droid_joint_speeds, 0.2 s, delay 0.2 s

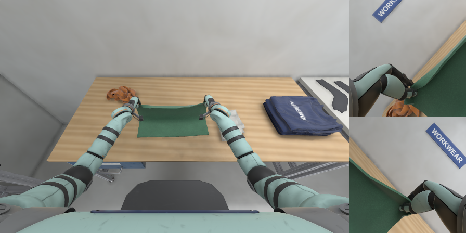R joints 21 13 -16 80 3 -37 36, 599 -181 956, 49 4 -87, 86 8 50, 0, tips 14 31 106, 14 43 105, 2 39 106. L joints 21 20 -17 78 6 -32 37, 599 219 945, 50 -4 -87, -86 7 -50, 1, tips 14 -28 106, 20 -42 105, 2 -41 106. Torso joints 405. Base. Head 0 53. Camera 72 0 1529, 60 0 -80, 0 -100 0

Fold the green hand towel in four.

[-0.10, -0.05, 0.03, -0.07, -0.25, 0.30, 0.01, 1.00, 0.000, 0.000, 0.000, 0.000, 0.000, 0.000, 0.000, 0.000, 0.000, -0.14, -0.10, 0.08, 0.00, -0.28, 0.21, 0.00, 1.00, 0.000, 0.000, 0.000, 0.000, 0.000, 0.000, 0.000, 0.000, 0.000, 0.000, 0.000, 0.000, 0.00, 0.00, 0.00]
